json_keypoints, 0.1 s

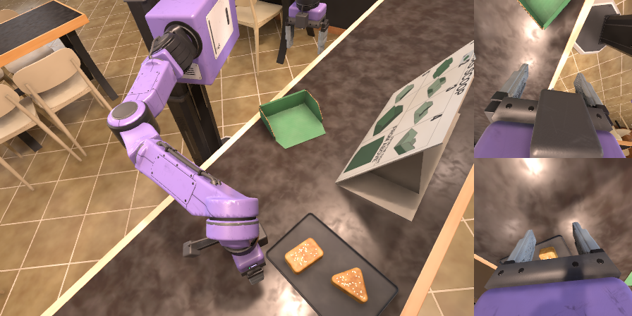R 417 -697 71, 0 0 -100, -65 76 0, 74. L 425 -40 171, 0 0 -100, -96 27 0, 94. Base. Camera 529 -844 647, -30 55 -78, 94 30 -15
{"right": {"points": [416.8, -696.9, 190.7, 447.5, -732.5, 70.7, 386.1, -661.5, 70.7]}, "left": {"points": [425.5, -40.0, 290.9, 370.3, -24.6, 171.1, 480.1, -55.0, 170.8]}, "base": [0.0, 0.0, 0.000]}

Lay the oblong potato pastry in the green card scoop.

{"right": {"points": [414.8, -697.2, 191.2, 445.8, -733.0, 71.3, 384.4, -661.9, 71.0]}, "left": {"points": [424.1, -40.0, 291.4, 369.1, -24.6, 171.5, 478.9, -55.0, 171.3]}, "base": [24.8, 0.9, 0.078]}
